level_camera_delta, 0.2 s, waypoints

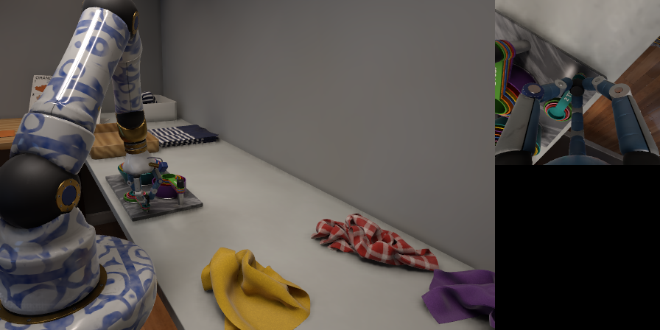R -281 439 949, 8 99 10, -85 12 -52, 16, tips 0 -16 146, 14 8 146, -14 7 147. Base. Camera 503, 1 33 95, 100 -4 0

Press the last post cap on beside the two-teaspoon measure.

R500506500500500500485t499516492i483490490m519487488
